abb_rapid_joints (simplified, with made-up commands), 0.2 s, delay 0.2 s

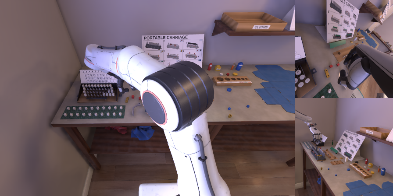R joints -36 23 87 -66 94 80, 609 232 100, 1 0 -100, 48 -88 1, 12, tips 24 43 154, 25 91 156, 9 62 105, -14 57 94, -31 55 84. Torso joints 409. Base. Camera 22 156 628, 71 -2 -71, -2 -100 0
MoveAbsJ [-36.2,22.6,87.0,-66.2,93.7,80.2], v10, fine, tool0;
g_MoveTo 12.5;
Set_thumb [24.3,42.8,154.5];
Set_index [24.8,91.1,156.4];
Set_middle [9.1,62.1,105.3];
Set_ring [-13.7,57.2,93.8];
Set_little [-30.5,55.4,84.2];
Set_torso [409.1];
Set_base [0.0,0.0,0.0];

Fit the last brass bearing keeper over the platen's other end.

MoveAbsJ [-38.0,34.7,75.8,-66.5,104.6,88.0], v300, fine, tool0;
g_MoveTo 12.6;
Set_thumb [24.4,42.6,154.5];
Set_index [24.8,91.0,156.3];
Set_middle [8.3,61.9,105.7];
Set_little [-30.3,55.4,84.2];
Set_base [-0.1,0.0,0.0];
